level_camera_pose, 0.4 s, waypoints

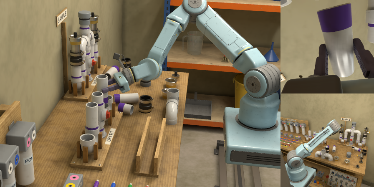R -122 732 1635, -93 26 -28, 29 0 -96, 41. Base. Camera 903, 1 42 91, 100 -3 0
R469683659407526472529500404041 B500500500

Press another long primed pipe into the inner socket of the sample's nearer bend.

R470685658407524472529500404026
